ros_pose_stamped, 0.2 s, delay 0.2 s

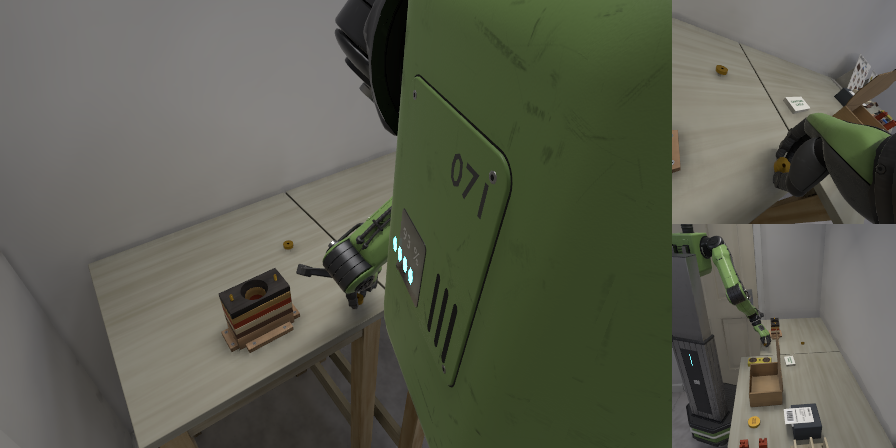R 48 -440 34, 0 0 -100, -49 -87 0, 18, tips 15 31 123, 24 64 125, 7 65 125, -10 43 55. Base. Camera 191 117 686, -14 -77 -62, -98 20 -2
pose: {position: {x: 0.0480, y: -0.4396, z: 0.0337}, orientation: {x: -0.968, y: 0.252, z: 0.000, w: 0.001}}
gripper: {position: 0.0182}
thumb: {thumb_x: 0.0149, thumb_y: 0.0313, thumb_z: 0.1232}
index: {index_x: 0.0241, index_y: 0.0643, index_z: 0.1248}
middle: {middle_x: 0.0068, middle_y: 0.0648, middle_z: 0.1247}
ring: {ring_x: -0.0100, ring_y: 0.0431, ring_z: 0.0553}
base: {forward: 0.0000, left: 0.0000, turn_left: 0.000}

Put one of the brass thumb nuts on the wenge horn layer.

pose: {position: {x: 0.0653, y: -0.4452, z: 0.0542}, orientation: {x: -0.980, y: 0.200, z: 0.004, w: 0.000}}
gripper: {position: 0.0030}
thumb: {thumb_x: 0.0148, thumb_y: 0.0423, thumb_z: 0.1202}
index: {index_x: 0.0237, index_y: 0.0622, index_z: 0.1239}
middle: {middle_x: 0.0063, middle_y: 0.0568, middle_z: 0.1217}
ring: {ring_x: -0.0100, ring_y: 0.0429, ring_z: 0.0557}
